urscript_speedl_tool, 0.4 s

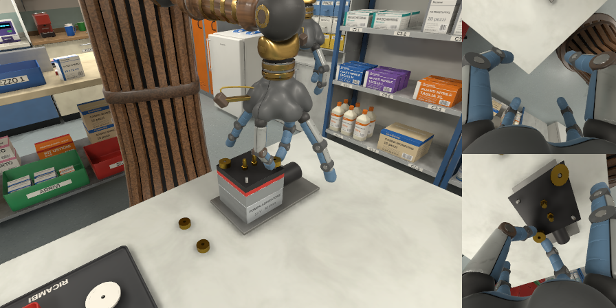R 79 330 513, 0 100 0, 62 0 79, 20, tips 0 -20 178, 125 0 173, 0 20 178, -123 0 174. L 189 271 842, 0 100 0, -81 0 -58, 137, tips 0 78 179, 78 0 179, 0 -78 179, -77 0 179. Camera 472, -3 52 85, 100 5 0

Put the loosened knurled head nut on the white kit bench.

speedl(in_tool([0.000, -0.001, -0.049, 0.00, 0.00, 0.00]), a=5) # right
rq_move(248) # right
set_thumb([0.000, 0.000, 0.000]) # right
set_index([0.004, 0.000, -0.005]) # right
set_middle([0.000, 0.000, 0.000]) # right
set_ring([0.007, 0.000, 0.004]) # right
speedl(in_tool([0.000, 0.000, 0.000, 0.00, 0.00, 0.00]), a=5) # left
rq_move(77) # left
set_thumb([0.000, 0.000, 0.000]) # left
set_index([0.000, 0.000, 0.000]) # left
set_middle([0.000, 0.000, 0.000]) # left
set_ring([0.000, 0.000, 0.000]) # left
